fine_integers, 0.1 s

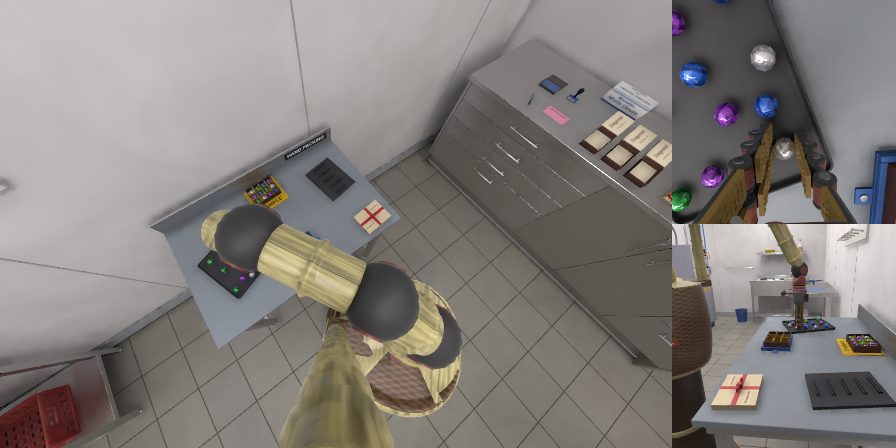R 151 606 32, 0 -1 -100, 76 -65 1, 23. Base. Camera 28 215 998, 35 8 -93, 24 -97 1
15096,60589,3154,28448,13107,-85,2326,0,0,0

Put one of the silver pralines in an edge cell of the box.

15116,60580,3270,28453,13108,-65,2000,13,-4,-1
